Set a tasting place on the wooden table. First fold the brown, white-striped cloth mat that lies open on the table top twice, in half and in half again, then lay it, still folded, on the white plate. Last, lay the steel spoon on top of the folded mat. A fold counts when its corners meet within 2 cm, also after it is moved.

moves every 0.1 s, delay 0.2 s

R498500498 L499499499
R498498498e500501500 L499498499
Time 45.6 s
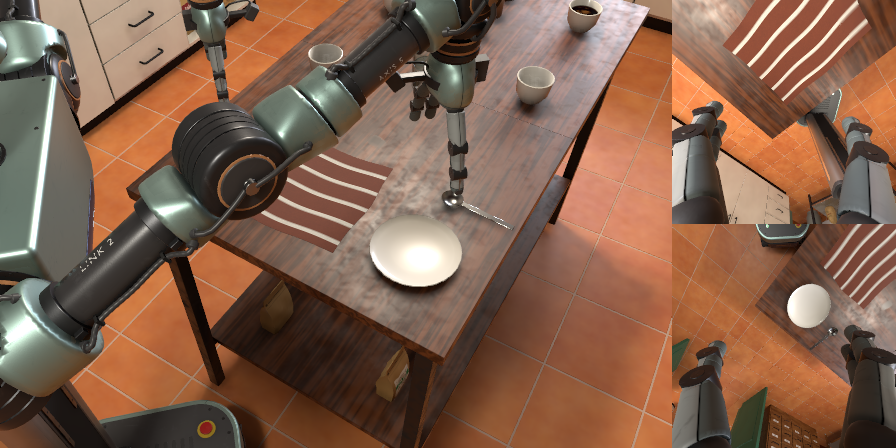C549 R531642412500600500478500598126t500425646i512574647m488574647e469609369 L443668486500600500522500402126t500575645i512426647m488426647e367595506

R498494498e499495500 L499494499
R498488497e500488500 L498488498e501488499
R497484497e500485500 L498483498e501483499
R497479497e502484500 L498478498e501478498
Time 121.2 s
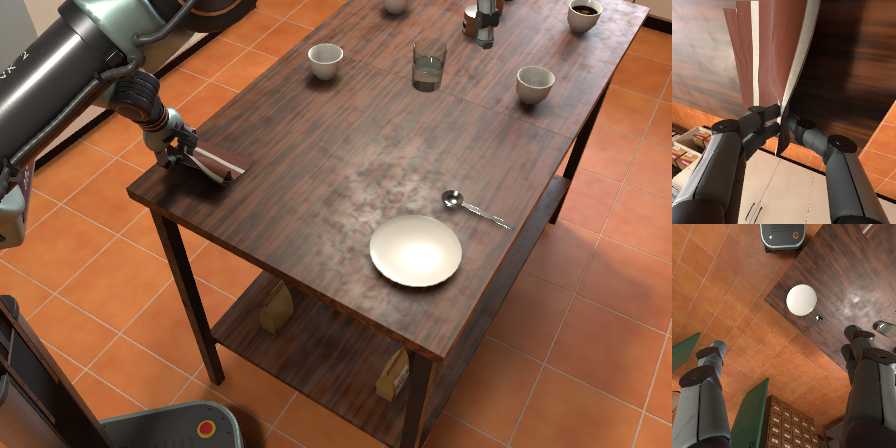C549 R531588411500600500478500598126t500425646i512574647m488574647e469555369 L414720494510592538453538420002t500509645i512490647m488489648e333642475

L507482506511500503500
L507484505512500503500
L506486504513501504500
L505489504513501505500
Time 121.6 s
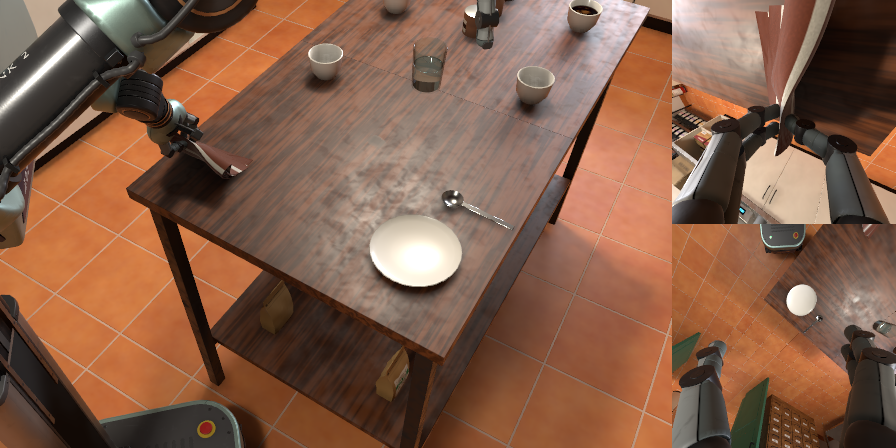C549 R531588411500600500478500598126t500425646i512574647m488574647e469555369 L417714497507586550451547426002t500509645i512490647m488489648e334646469

L505490503512500505500
L505490503512500505500
L504490503512501505500
L505489504511501504500
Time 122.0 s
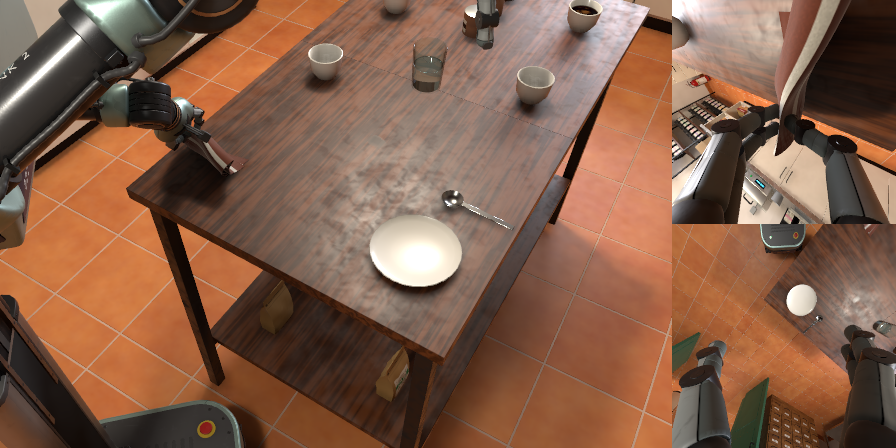C549 R531588411500600500478500598126t500425646i512574647m488574647e469555369 L419710499502576565447556436002t500509645i512490647m488489648e338654455

L506487505506501501500
L507485507501501498500
L504487507495501495500
L501492504491500494500
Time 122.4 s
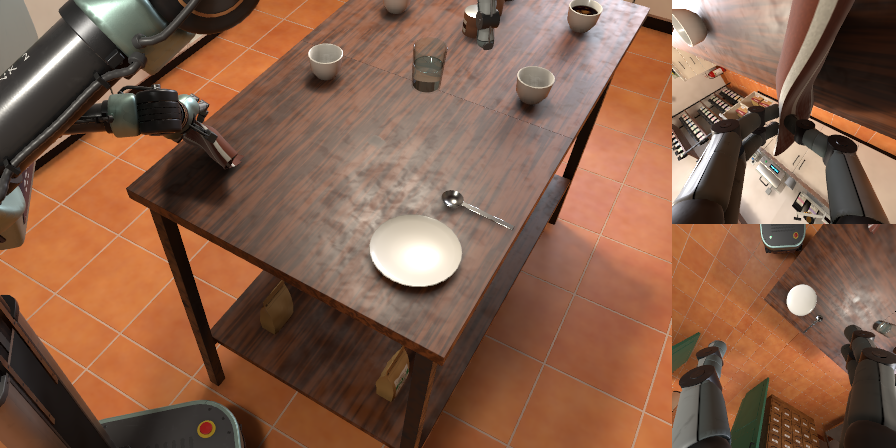C549 R531588411500600500478500598126t500425646i512574647m488574647e469555369 L422705501500568573444561443002t500509644i512490647m488489648e343658447

L500495502489500494500
L500496502489500494500
L500496501489500493500
L500495501488500493500
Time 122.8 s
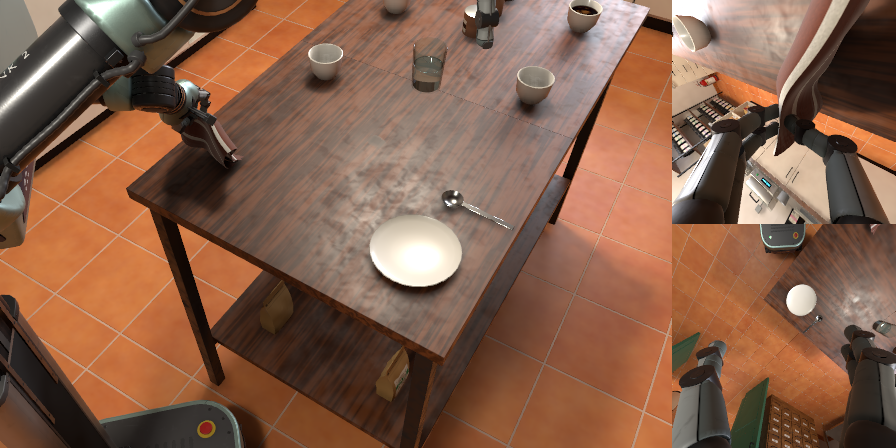C549 R531588412500600500478500598126t500425646i512574647m488574647e468555369 L423702503506576564449558436002t500509645i512490647m488489648e340653463

L500496501489500494500
L500495502490500494500
L500496501491500495500
L500496501492500496500
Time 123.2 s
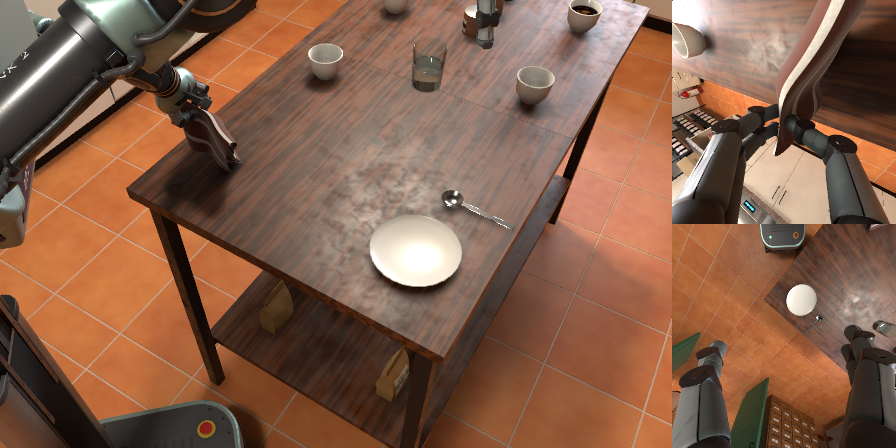C549 R531588412500600500478500598126t500425646i512574647m488574647e469554369 L423701504514585551454552428002t500509645i512490647m488489648e339637489

L500496502494500496500
L500496502495500496500
L501498497495500498500e559440535
L501500495496500499500e539467517
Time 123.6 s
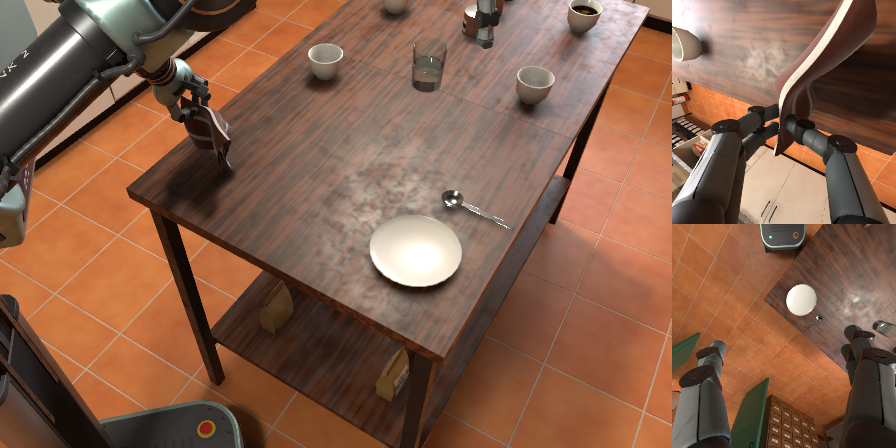C549 R531588412500600500478500598126t500425646i512574647m488574647e469554369 L424700505520588543457547423002t500509645i512490647m488489648e349613512

Le516488505
hold
L498498499500500500500
hold
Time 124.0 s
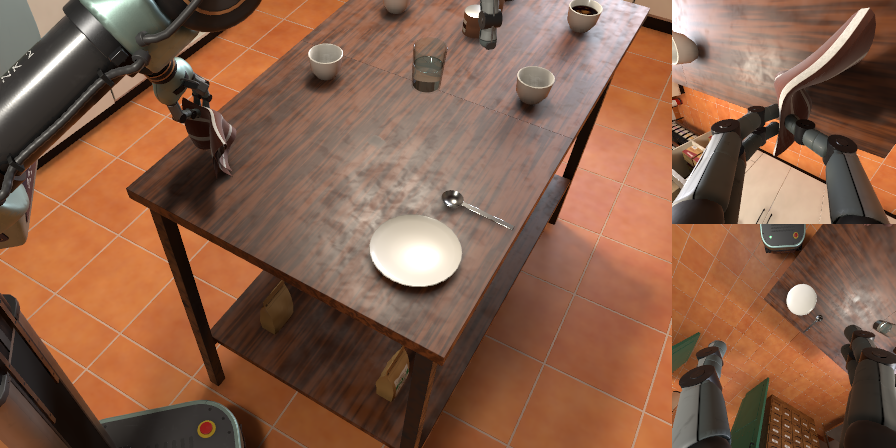C549 R532588412500600500478500598126t500425646i512574647m488574647e469554369 L424700504521590539457544421002t500509645i512490647m488489648e366596521

hold
hold
hold
hold
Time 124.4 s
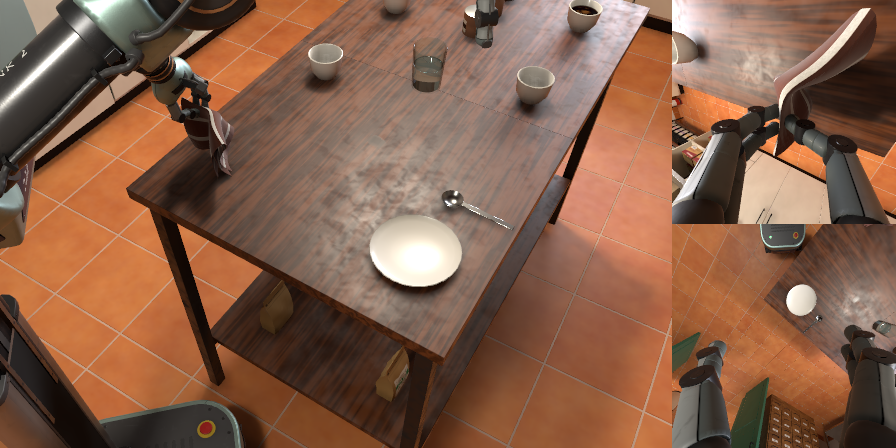C549 R531587412500600500478500598126t500425646i512574647m488574647e468554369 L424700504521590538457544421002t500509645i512490647m488489648e366596521

hold
hold
hold
hold
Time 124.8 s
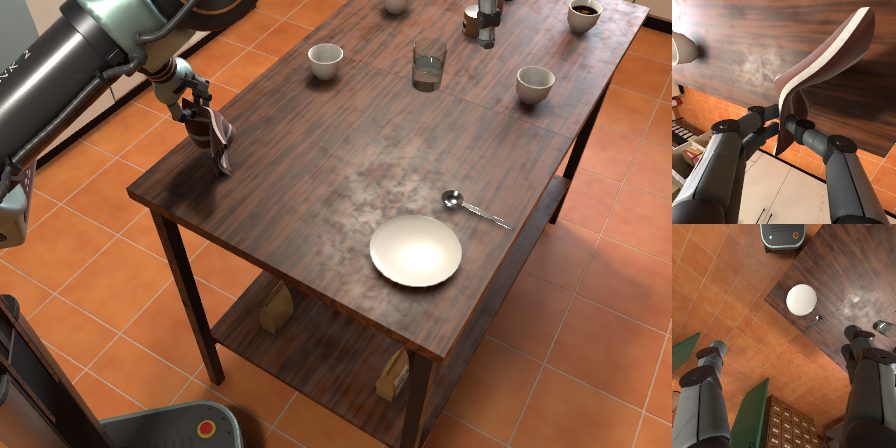C549 R531588412500600500478500598126t500425646i512574647m488574647e468554369 L424700504521590538457544421002t500509645i512490647m488489648e366596521

L499497501502500501500e473522490
L500497500504501502500e450546476
L500498497504502502500
L500498496505503502500
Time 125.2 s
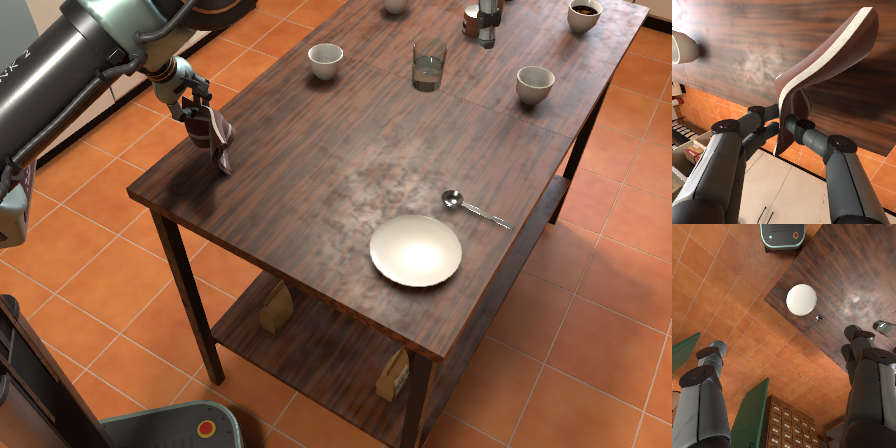C549 R532588412500600500478500598126t500425646i512574647m488574647e468554369 L424700505520590540457544422002t500509645i512490647m488489648e362599520

L502498497507503503500
L503499496508504504500
L504499495509504505500
L505498495511505506500
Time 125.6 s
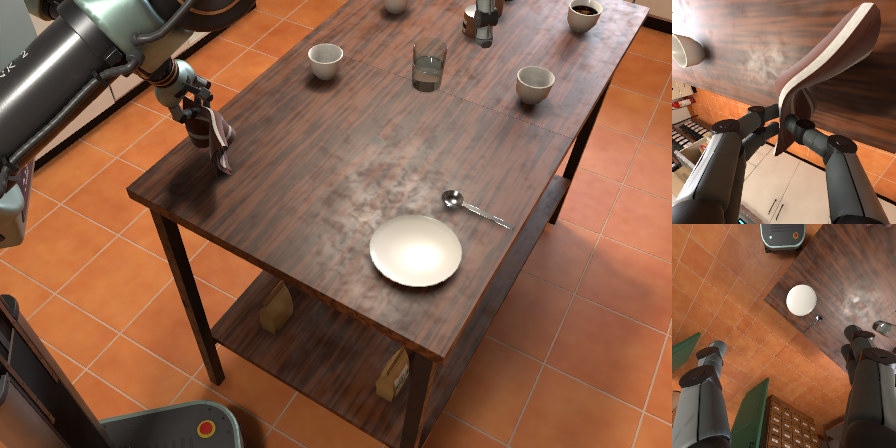C549 R531587412500600500478500598126t500425646i512574647m488574647e469555369 L425700504518587546452548427002t500509645i512490647m488489648e345622505

L505498494513506507500
L504498494513506508500
L504498494513505509500
L505498495513505509500
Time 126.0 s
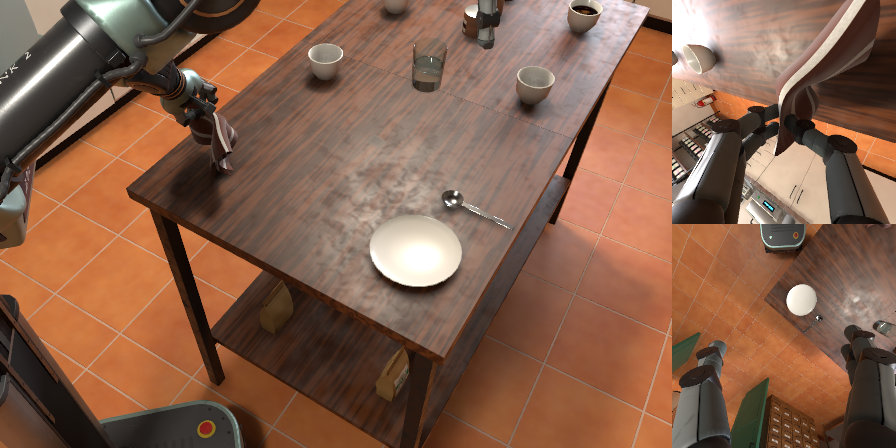C549 R531588412500600500478500598126t500425646i512574647m488574647e469555369 L427699502514580558442554439002t500509645i512490647m488489648e340645480

L505499495512506509500
L505499495512506509500
L506498494511506509500
L508497492507508509500
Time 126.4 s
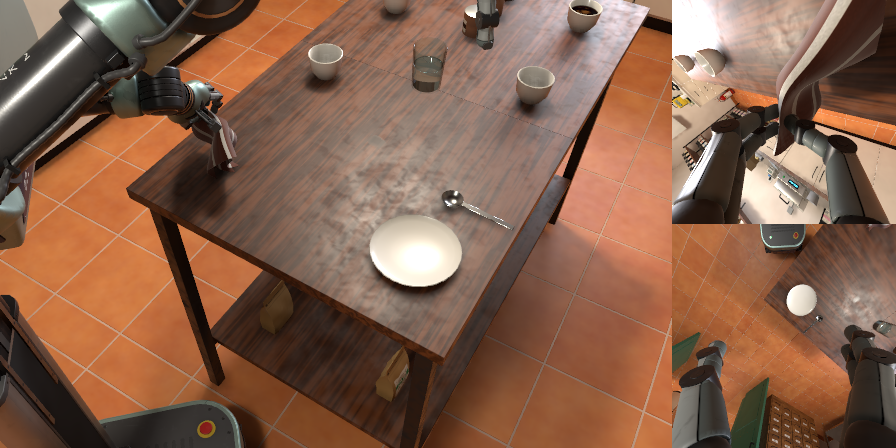C549 R531588411500600500478500598126t500425646i512574647m488574647e469555369 L430699501509571570431555453002t500509644i512490647m488489648e344658454

L511496492502511509500
L512495492498512508500
L513495492496512507500
L513495491494513506500
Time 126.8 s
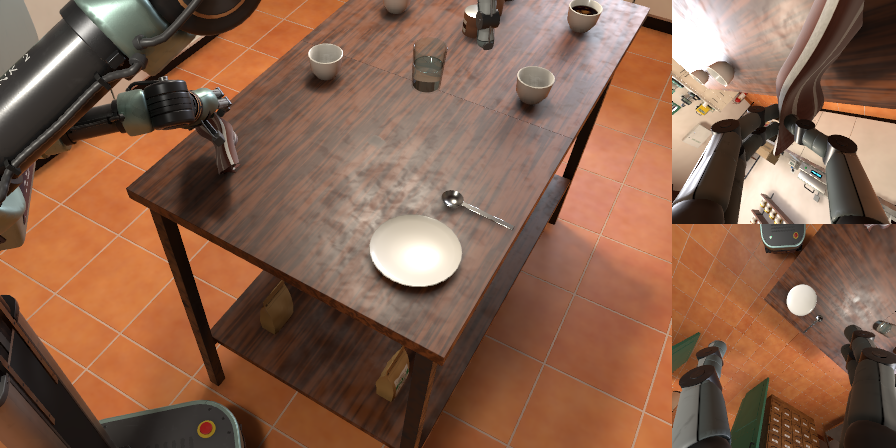C549 R531588411500600500478500598126t500425646i512574647m488574647e469555369 L434698498509567574419548467002t500508644i512490647m488489648e350661440

L512496492492512505500
L512495492490512503500
L512495493489512503500
L511495493489512502500
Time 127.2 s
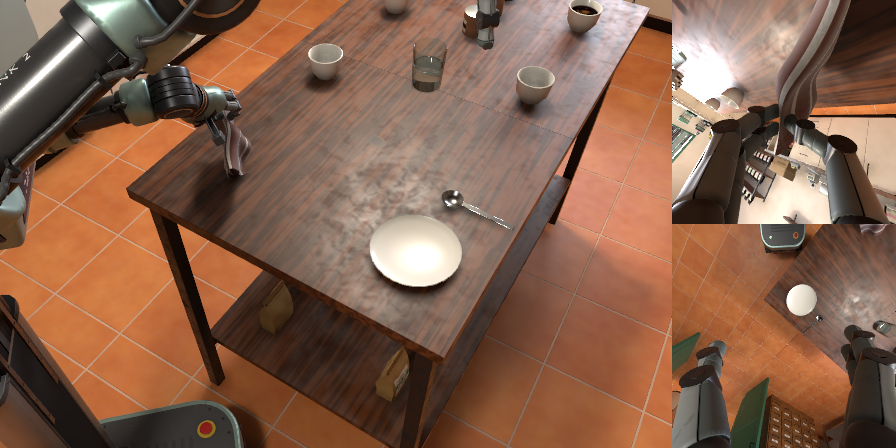C549 R531588411500600500478500598126t500425646i512574647m488574647e469555369 L439697495516574565410539478002t500509644i512490647m488489648e352662442

L511496493490512502500
L512496491492513503500
L513496490493514504500
L513496489494514504500
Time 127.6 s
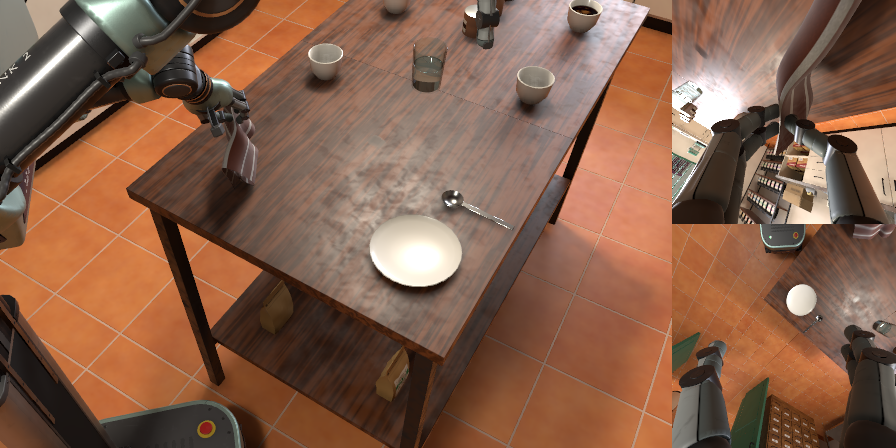C549 R531588412500600500478500598126t500425646i512574647m488574647e469555369 L445695492524584549406532491002t500509644i512490647m488489648e354661458

L512497489494514504500
L512499488493514503500
L511499489493514501500
L511499490492513500500
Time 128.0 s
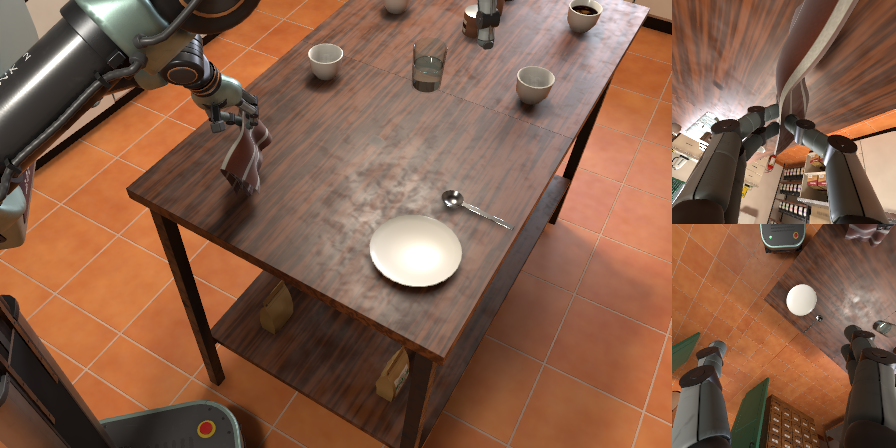C549 R531588411500600500478500598126t500425646i512574647m488574647e469555369 L450695488527589537404527505002t500509645i512490647m488490648e357661463

L510499490491513500500
L510499489490513499500
L510500489491513499500
L511500489492514499500
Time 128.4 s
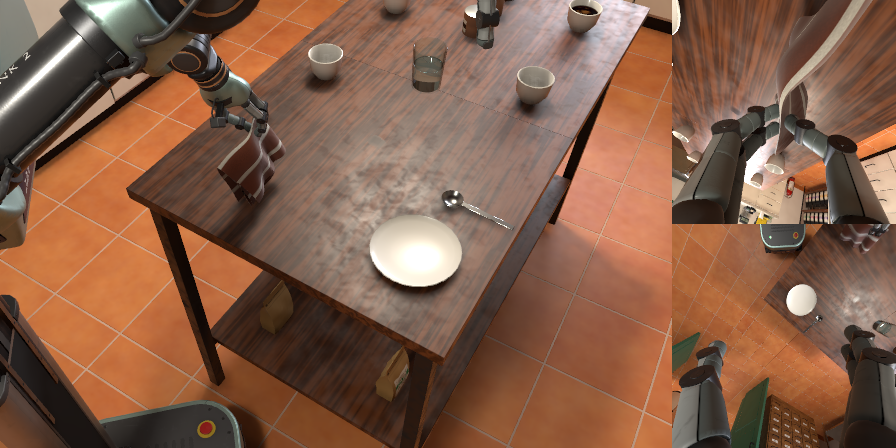C549 R531588412500600500478500598126t500425646i512574647m488574647e469555369 L455695483532592521406528520002t500509645i512490647m488490648e359659473

L511499488492514499500
L511499488493514499500
L511499488493514499500
L512500488493514498500
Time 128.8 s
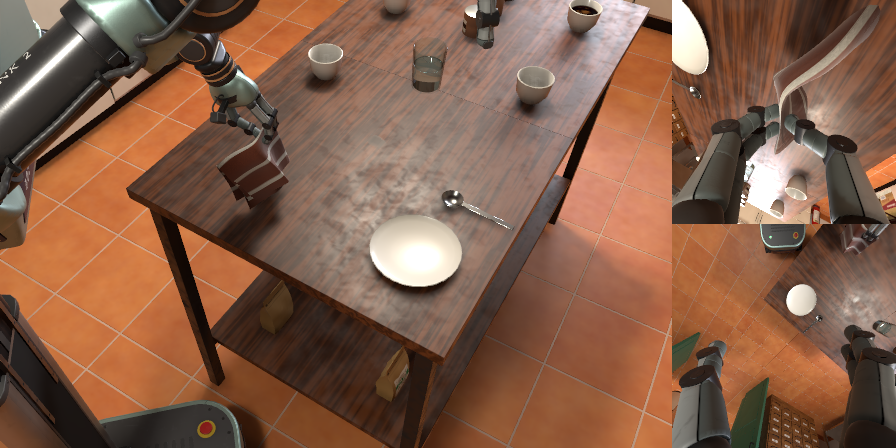C549 R531588412500600500478500598126t500425646i512574647m488574647e469555369 L460695478535593503412532535002t500509645i512490647m488489648e361655481

L508502491494514498500
L498508497495512497500
L486513503495509496500
L478515509494504495500
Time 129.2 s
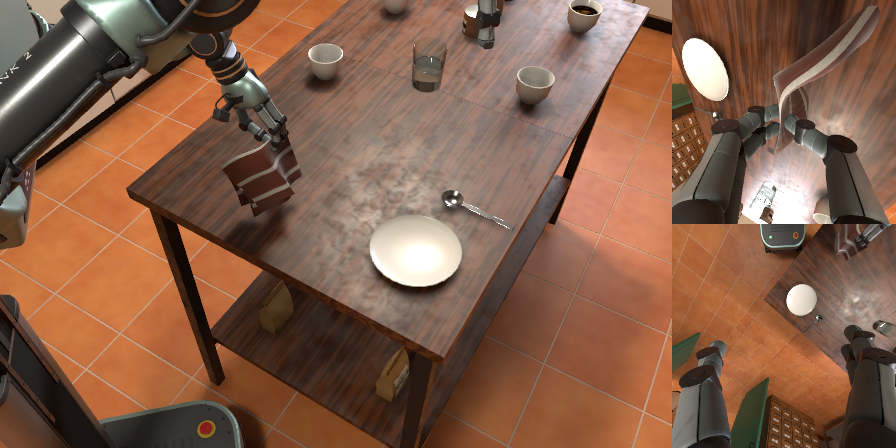C549 R531588411500600500478500598126t500425646i512574647m488574647e469555369 L465696474537592488421538548002t500509645i512490647m488489648e364655484

L474515512494501495500
L474515513495500495500
L475516512496500495500
L476517512497500495500
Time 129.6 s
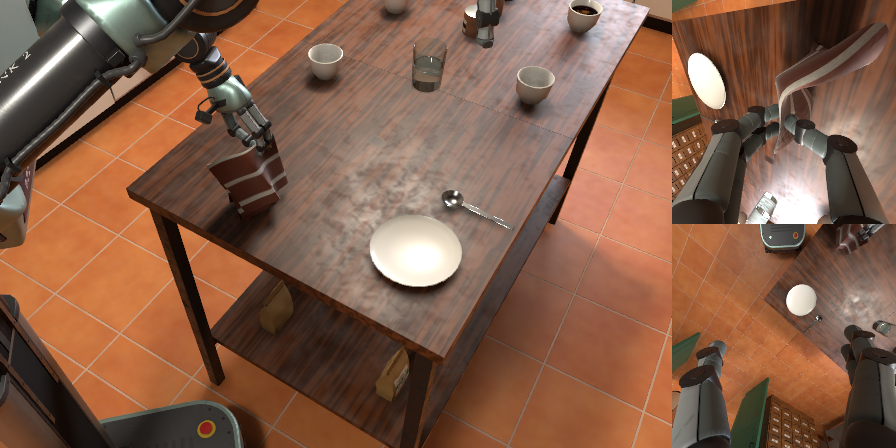C549 R531587412500600500478500598126t500425646i512574647m488574647e469555369 L456703478542588478426547549002t500509645i512490647m488489648e354640497

L476516512497500496500
L476517513496501496500
L475517514496501496500
L476517514496500495500
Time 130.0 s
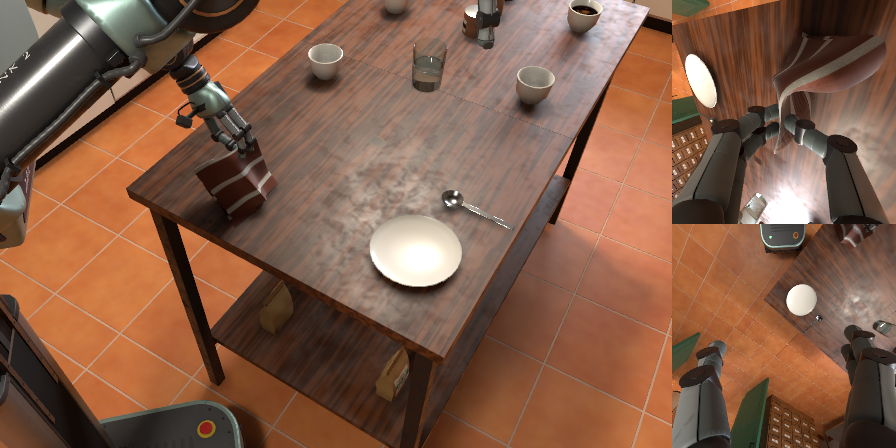C549 R531588411500600500478500598126t500425646i512574647m488574647e469555369 L446710484547584474430554547002t500509644i512490647m488489648e349625506

L476516514497500496500
L476516514497500496500
L477515513498500497500
L478514512
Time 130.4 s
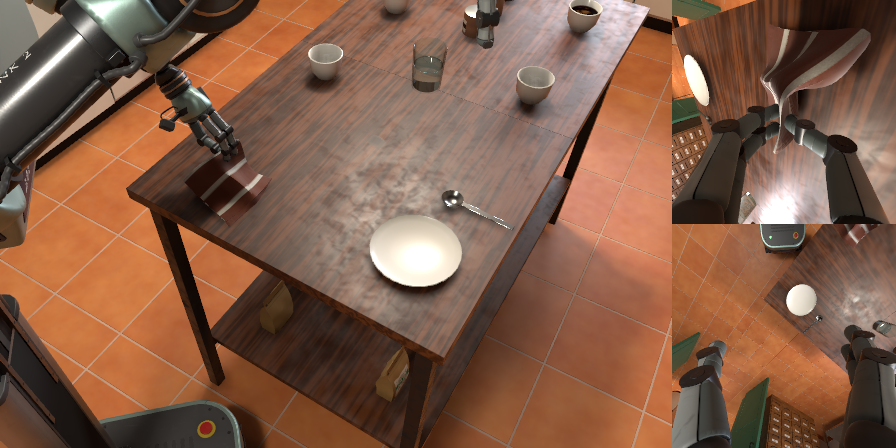C549 R531588412500600500478500598126t500425646i512574647m488574647e469555369 L437718490552580469433560544002t500509644i512490647m488489648e347619508

L478512511499500499500
L478511511
L479510511499501499500
L481508511
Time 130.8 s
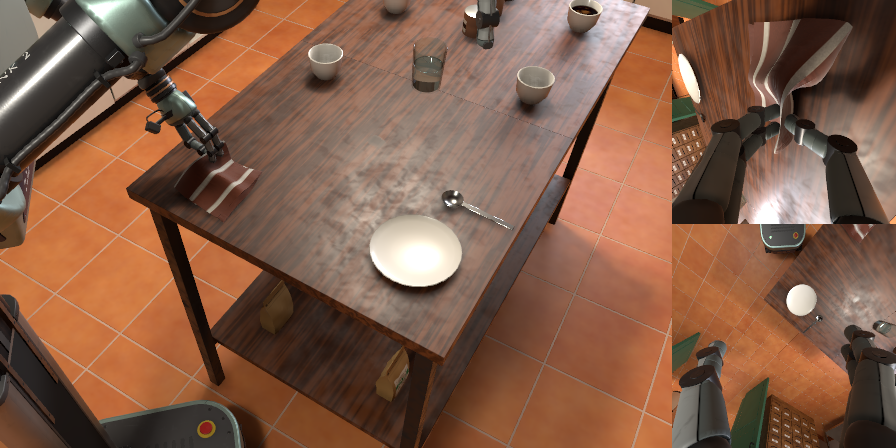C549 R531588411500600500478500598126t500425646i512574647m488574647e469555369 L428724496554578468434563542002t500509644i512490647m488489648e344619506

L482506510499500500500
L484503508
L486502506
L492500504
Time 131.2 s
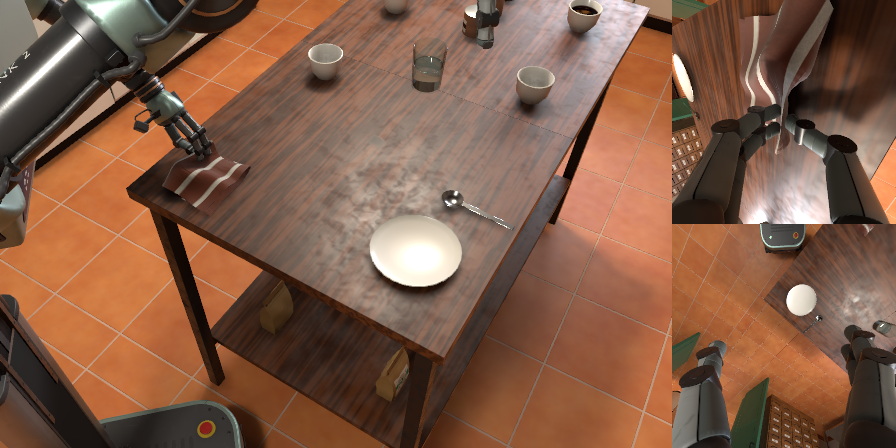C549 R531588412500600500478500598126t500425646i512574647m488574647e469555369 L420728501554577466435564541002t500509645i512489647m488489648e342619505

hold
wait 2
L500498498
L501497497t500492496i500507496m500511495
L501496497t500510500i500491499m500493498
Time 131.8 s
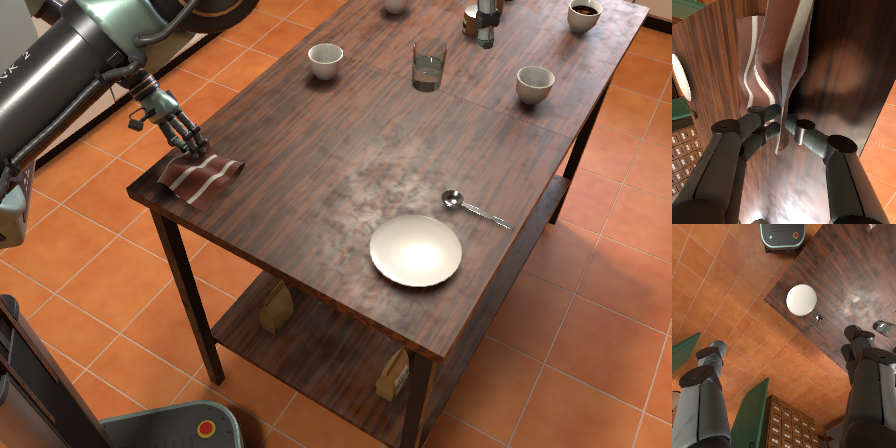C549 R531588411500600500478500598126t500425646i512574647m488574647e469555369 L418728502554577466435564541002t500509645i512489647m488489648e342618505

L501496498t500524501i500476500m500478499
L501496498t500525501i500475500
L502496497t500524501i500479500m500477500
L502496497t500513500
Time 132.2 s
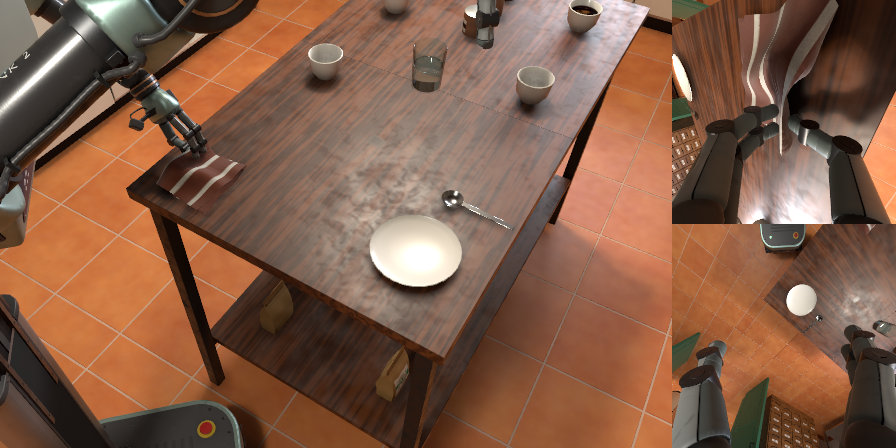C549 R531588412500600500478500598126t500425646i512574647m488574647e469555369 L418727502554577466435563541016t500517645i512483646m488484647e342617506

L501496498
L500496498t500506500
L501496498t500505500
L501496498t500504500
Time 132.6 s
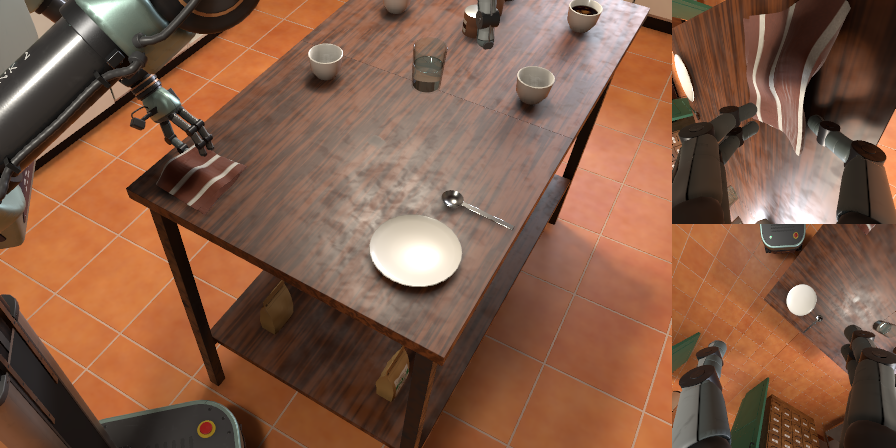C549 R531588411500600500478500598126t500425646i512574647m488574647e469555369 L419726501554577466435563541057t500536645i512462647m488463647e343616507

L501496498500500501500t500502500
L497496500498500503500t500499500
L494496502496500505500t500498500
L491496504494500506500
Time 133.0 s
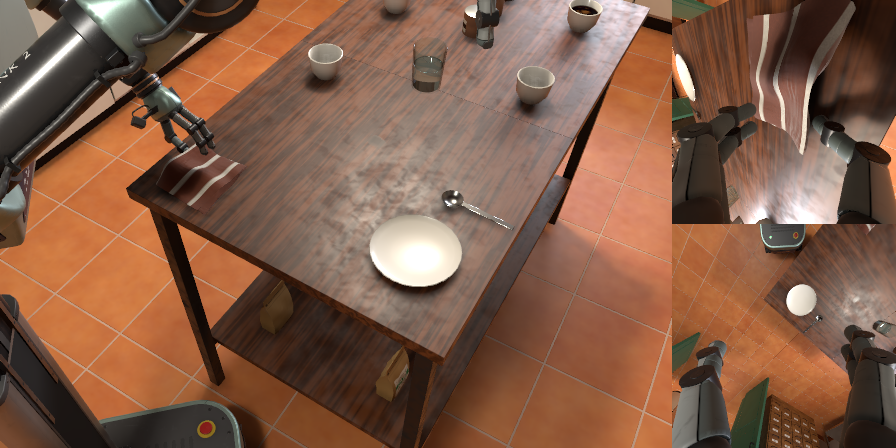C549 R531588412500600500478500598126t500425646i512574647m488574647e469555369 L420725501553578466434563541063t500541645i512462646m488462647e344615508

L491496506493500506500
L490496507493500507500
L490495506494500507500
L489494505494501508500
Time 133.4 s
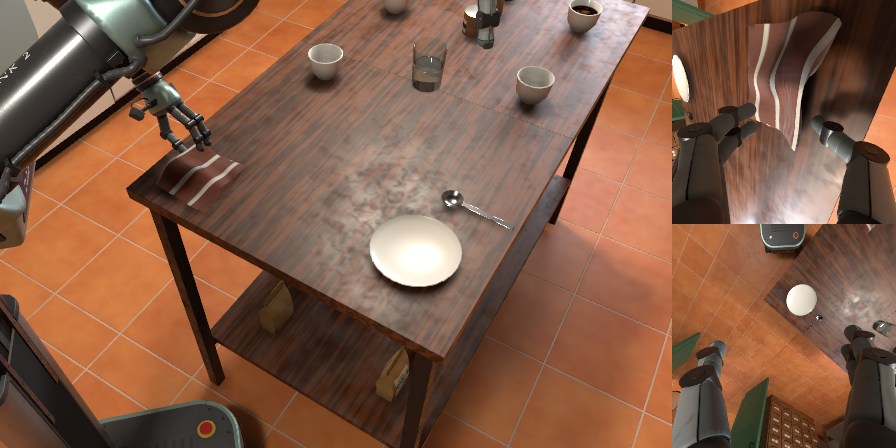C549 R531588411500600500478500598126t500425646i512574647m488574647e469555369 L417724503547579460429561536061t500540645i512462646m488462647e346612511

L489493505493501509500
L491490505493501510500
L493488504494501511500
L495486503494501512500
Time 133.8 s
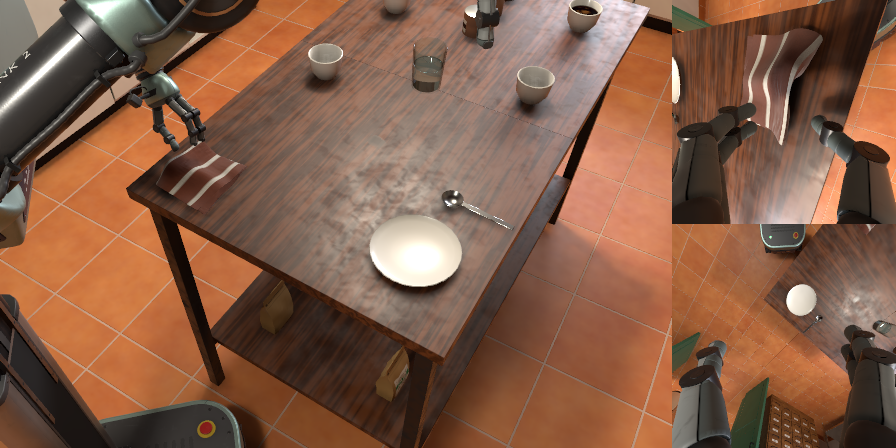C549 R531588412500600500478500598126t500425646i512574647m488574647e469555369 L413722505538579452423555531061t500540645i512462646m488462647e349611513

L497485502494502513500
L498484501494503514500
L499484499494503515500
L499484499494502515500
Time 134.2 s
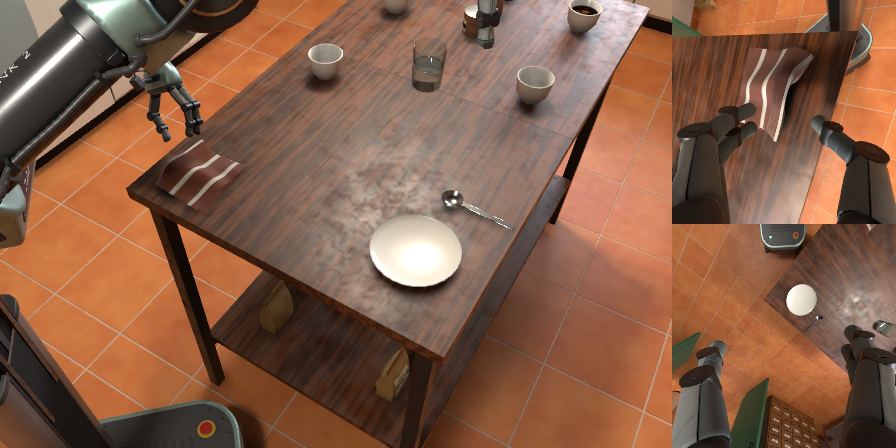C549 R531588412500600500478500598126t500425646i512574647m488574647e469555369 L411717507521580444414542528061t500540645i512462646m488462647e355608516

L500486498496501515500
L501489496501500514500
L502492494506498514500
L502494492509497514500
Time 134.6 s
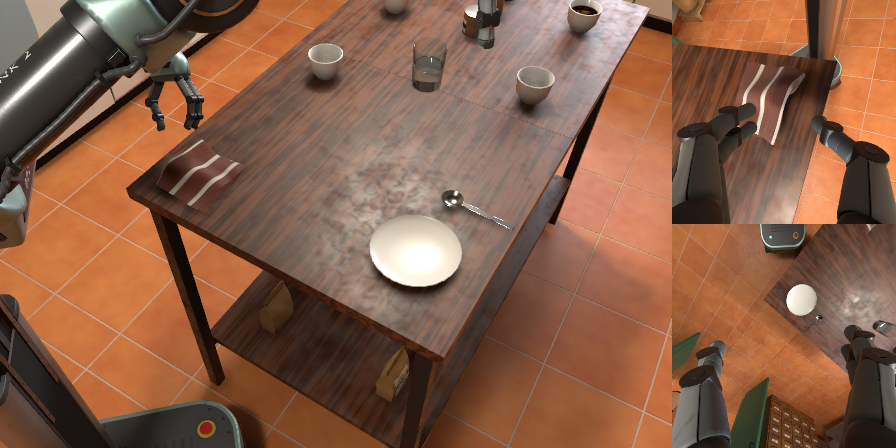C549 R531588412500600500478500598126t500425646i512574647m488574647e469555369 L410712507504578438408527528061t500540645i512462646m488462647e356612515

L503497492510497514500
L504498492511497513500
L504499492512496512500
L502498492514496510500
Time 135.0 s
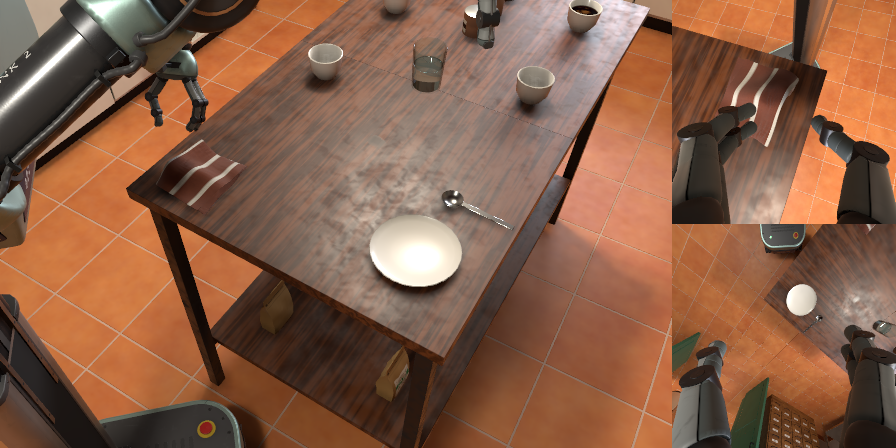C549 R531588412500600500478500598126t500425646i512574647m488574647e469555369 L411710505489584447404504527061t500540645i512462646m488462647e358611516

L502498492515495508500
L502498492516496505500
L503499491517496504500
L503499491517496503500
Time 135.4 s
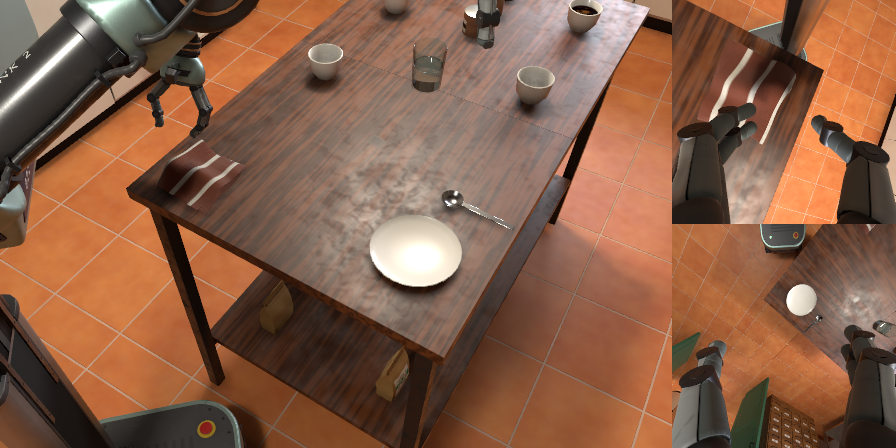C549 R531588412500600500478500598126t500425646i512574647m488574647e469555369 L413710503479590462403486520061t500540645i512462646m488462647e358615514

L503499492517495502500
L502498492516494500500
L502499491516493497500
L502499491515492495500
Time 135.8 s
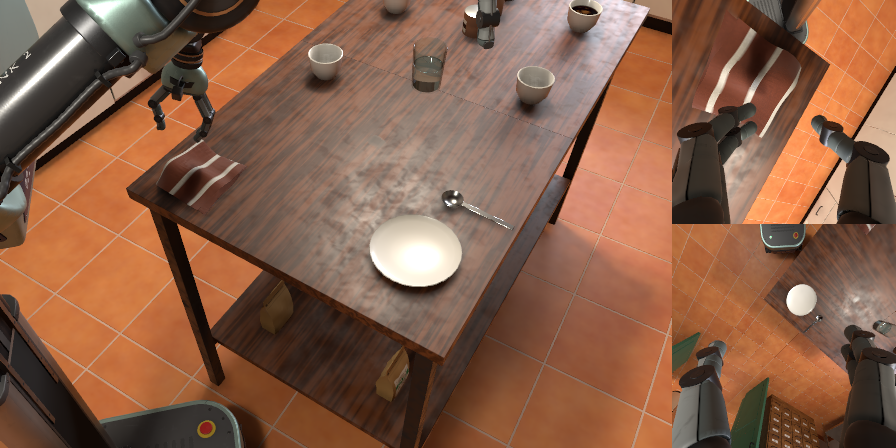C549 R531588412500600500478500598126t500425646i512574647m488574647e469555369 L415710500476596486403477508061t500540645i512462646m488462647e355622510

L502499491515492494500
L502499492514492493500
L502499491513491492500
L503499491510490491500
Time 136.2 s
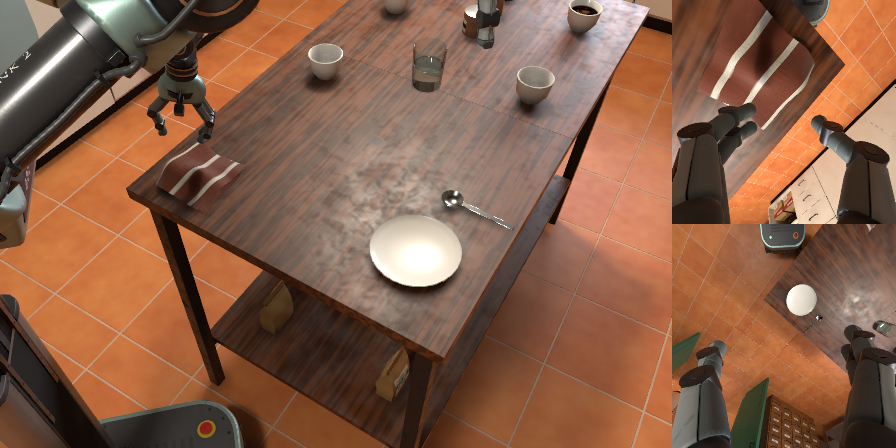C549 R531588412500600500478500598126t500425646i512574647m488574647e469555369 L416710498483598503402483494061t500540645i512462646m488462647e352625507

L503499491508489489500
L503500491507488489500
L503500491506487489500
L503499490503486490500
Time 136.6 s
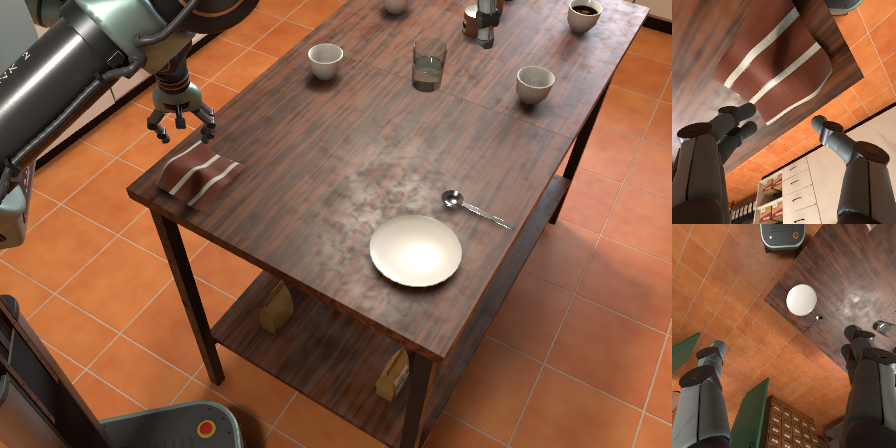C549 R531588411500600500478500598126t500425646i512574647m488574647e469555369 L418710494496598518403500476061t500540645i512462646m488462647e345631500

L503499490501486491500
L504500490500485492500
L505500490499484492500
L505500490497484494500
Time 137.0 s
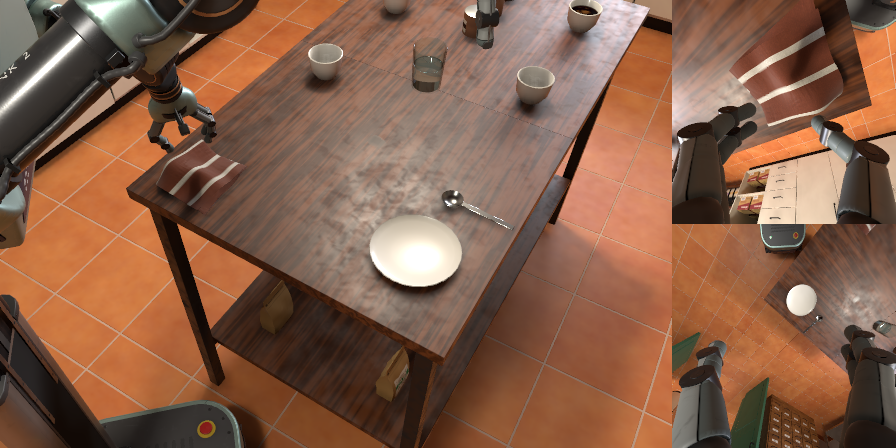C549 R531588411500600500478500598126t500425646i512574647m488574647e469555369 L420711491505598521411514457061t500540645i512462646m488462647e341634494

L505499490496484496500
L505499490495483498500
L505499490495483498500
L505500490495484499500
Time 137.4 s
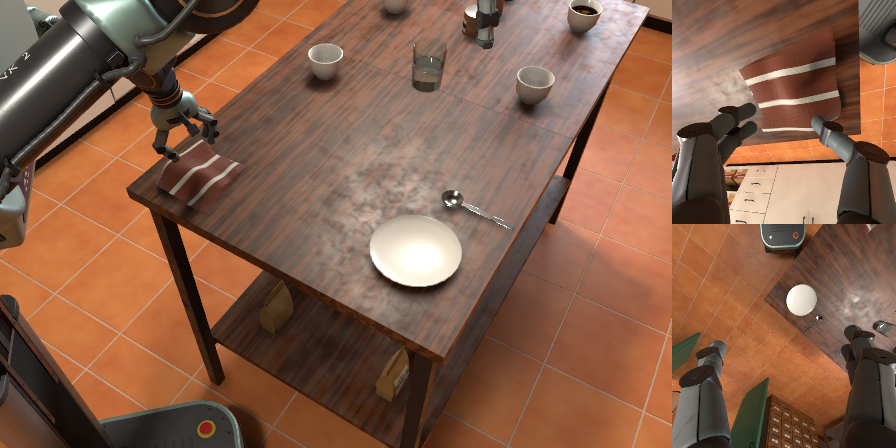C549 R531588411500600500478500598126t500425646i512574647m488574647e469555369 L422711487508598519422518440061t500540645i512462646m488462647e341637491

L505500490495484500500
L504499492496487501500
L502499494497491501500
L501499497499495500500
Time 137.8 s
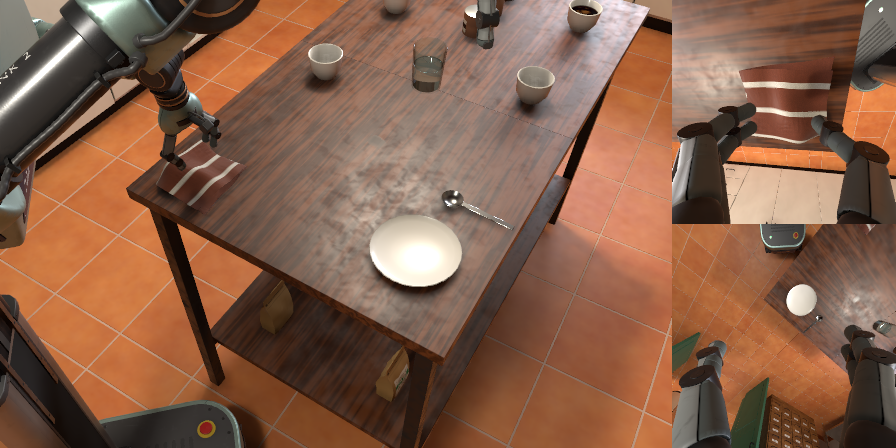C549 R531588412500600500478500598126t500425646i512574647m488574647e469555369 L425711484505599514440514422061t500540645i512462646m488462647e343643486

hold
L499499499
hold
L498500498t500504500i500496500m500496500
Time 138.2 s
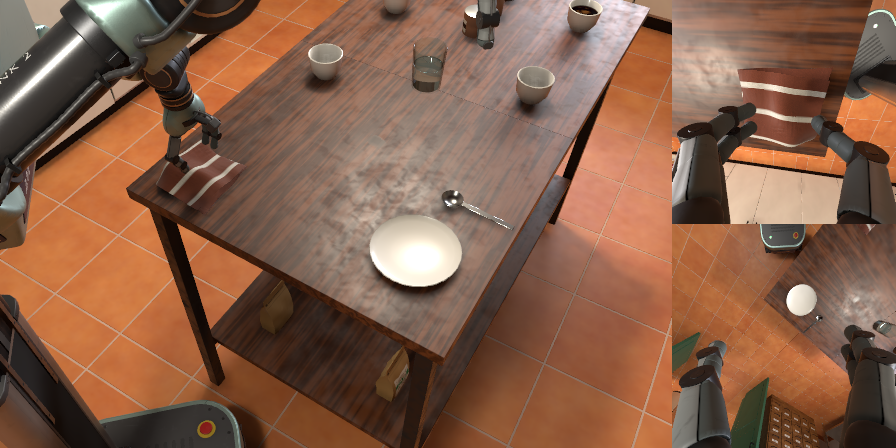C549 R531588412500600500478500598126t500425646i512574647m488574647e469555369 L425711482504599512447512416061t500540645i512462646m488462647e345645485

L493502494498500501500t500513500i500487500m500487500
L487504491496500502500t500521500i500479500m500479500
L483506489495500502500t500521500i500479500m500479500
L482507488495500502500
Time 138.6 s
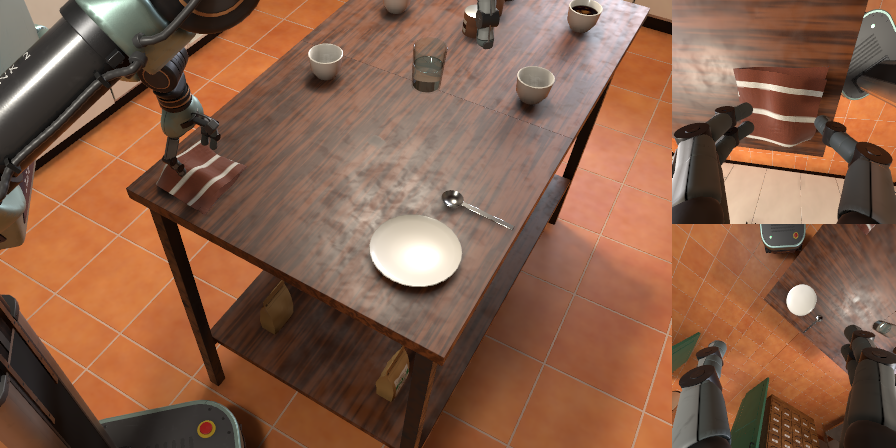C549 R531588412500600500478500598126t500425646i512574647m488574647e469555369 L424712481503599510447510416075t500547646i512455647m488455647e344645484

L482507488495500502500
L483506488495500502500
L483507489495500502500
L484508489495500502500
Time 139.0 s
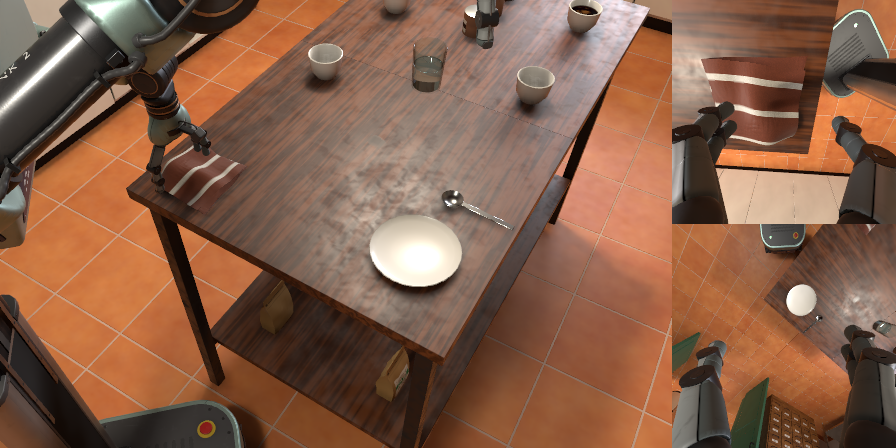C549 R531588412500600500478500598126t500425646i512574647m488574647e469555369 L417715476500600503446502416109t500564646i512438647m488438647e340641485

L486510490495500502500
L488512492496500502500
L491514494
L494515495499500501500
